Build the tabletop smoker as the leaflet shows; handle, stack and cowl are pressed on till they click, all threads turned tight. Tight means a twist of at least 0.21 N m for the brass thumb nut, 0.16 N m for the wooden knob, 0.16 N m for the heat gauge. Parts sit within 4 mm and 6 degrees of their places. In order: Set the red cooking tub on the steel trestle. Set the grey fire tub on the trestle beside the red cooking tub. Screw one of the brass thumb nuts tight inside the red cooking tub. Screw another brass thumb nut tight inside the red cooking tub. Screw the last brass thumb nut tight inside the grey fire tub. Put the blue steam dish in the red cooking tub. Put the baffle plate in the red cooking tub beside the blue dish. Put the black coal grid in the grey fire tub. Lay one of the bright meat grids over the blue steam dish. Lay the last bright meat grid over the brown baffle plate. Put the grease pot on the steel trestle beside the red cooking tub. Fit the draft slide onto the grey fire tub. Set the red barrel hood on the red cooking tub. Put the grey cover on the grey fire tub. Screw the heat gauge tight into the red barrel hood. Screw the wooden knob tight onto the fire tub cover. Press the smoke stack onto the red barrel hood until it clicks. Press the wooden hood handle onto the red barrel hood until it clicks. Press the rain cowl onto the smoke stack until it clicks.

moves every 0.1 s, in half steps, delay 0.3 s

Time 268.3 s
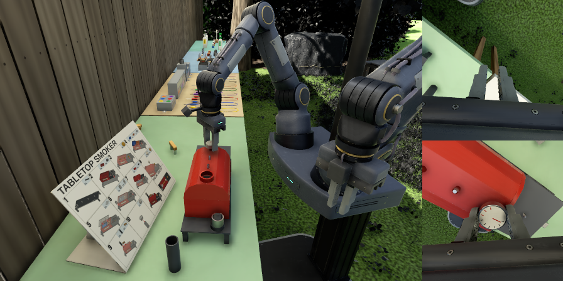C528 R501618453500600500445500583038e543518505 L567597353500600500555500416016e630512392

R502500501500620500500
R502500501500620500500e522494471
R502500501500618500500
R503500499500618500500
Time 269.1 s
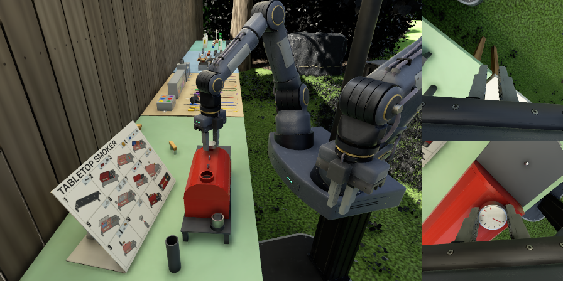C528 R501618453501600500578499563038e550515495 L567597353500600500555500416016e630512392

R502500501500620500500
R502500501500620500500e527504458
R500500500500620500500
R500500500500618500500
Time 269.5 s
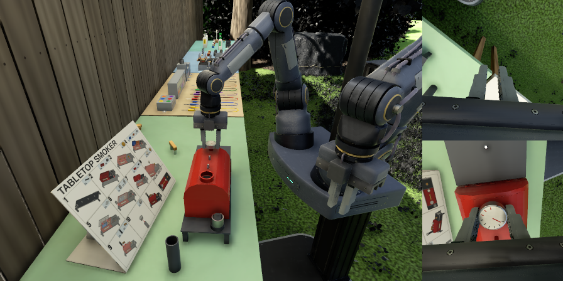C528 R501618453500600500595499467038e557515486 L567597353500600500555500416016e630512392

R500500500500618500500e527512453
R502500501500618500500
R501500503500620500500
R501500503500622500500e527520446
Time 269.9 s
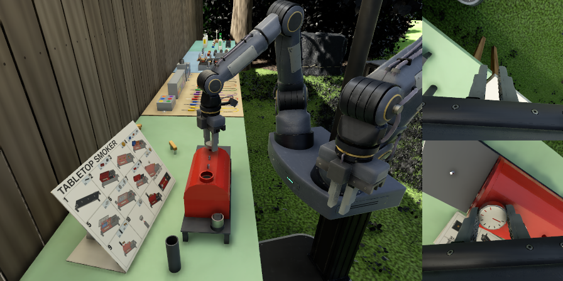C528 R501618453500600500544500410038e561516479 L567597353500600500555500416016e630512392

R501500503500618500500
R501500503500618500500
R501500503500618500500
R501500503500620500500e524538444
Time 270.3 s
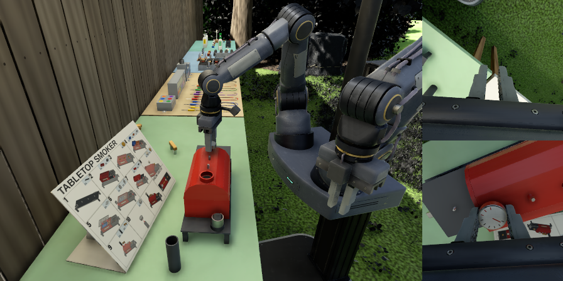C528 R501618453500600500447500415038e568521465 L567597353500600500555500416016e630512392

R501500503500618500500
R501500503500618500500
R502500504500620500500
R502500504500618500500e512546452
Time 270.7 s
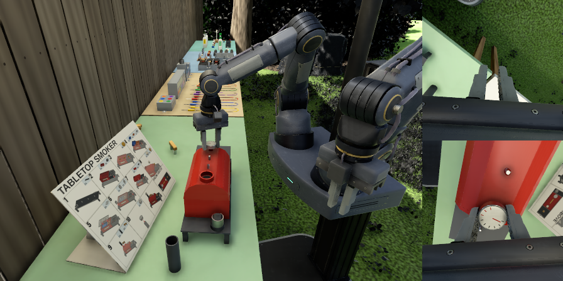C528 R501618453500600500403500477038e572526457 L567597353500600500555500416016e630512392

R502500504501620498500
R502500504501618498500
R502500504500608500500
R502500504500570500500
